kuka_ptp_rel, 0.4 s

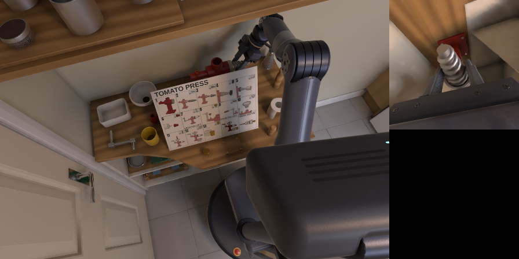R joints 13 45 65 29 79 -111, 591 -13 162, 0 49 -87, -100 1 0, 44. Torso joints 570. Base. Camera -21 281 974, 41 -4 -91, -25 -97 -7

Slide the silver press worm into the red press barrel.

PTP_REL {A1 0.35, A2 0.06, A3 -0.15, A4 -0.11, A5 0.13, A6 -0.08}
GRIP(65.8)
SET_base({forward 0.0, left 0.1, turn_left 0.09})
